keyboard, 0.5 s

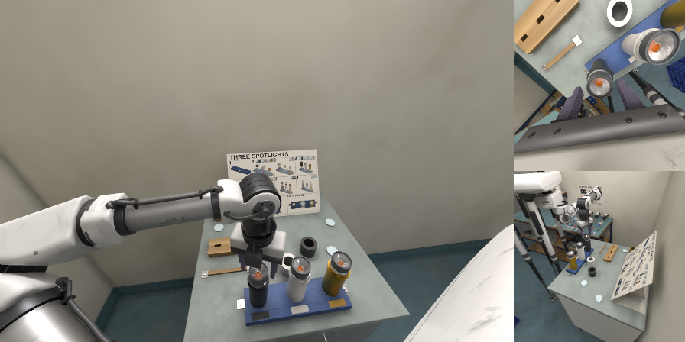R 3 415 236, 0 100 0, 97 0 -26, 62. Base. Camera 1486, 0 51 86, 100 0 0

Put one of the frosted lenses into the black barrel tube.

> a40 r11 w65
